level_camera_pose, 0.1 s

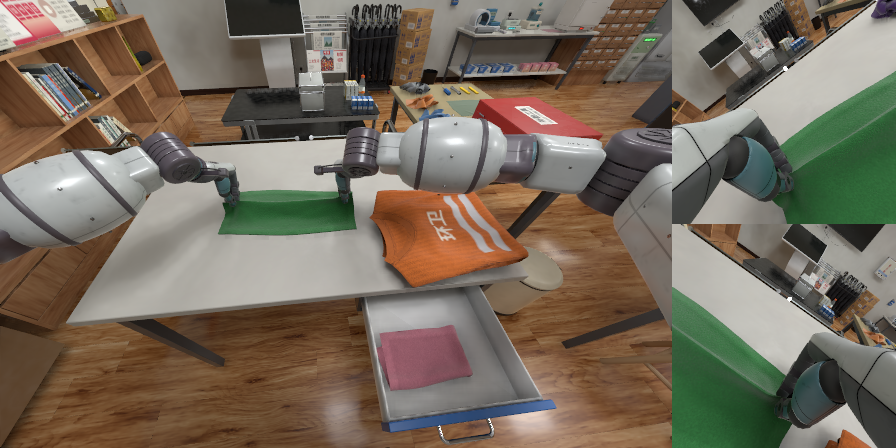R 24 487 552, 0 100 0, -11 0 99, 0, tips 19 44 154, 25 65 155, 6 64 154. L -334 494 542, 0 100 0, -1 0 -100, 0, tips 20 -46 154, 27 -66 155, 5 -64 154. Base. Head -6 49. Camera 1349, 0 75 66, 100 0 0
R506622388500600500489500599000t500500500i500500500m500500500 L417624386500600500499500400000t500500500i500500500m500500500 B500500500 E500500

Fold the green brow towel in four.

R506614387500600500490500599000t505530488i503479491m500493496 L416615385500600500502500400000t504470487i502519492m501509495
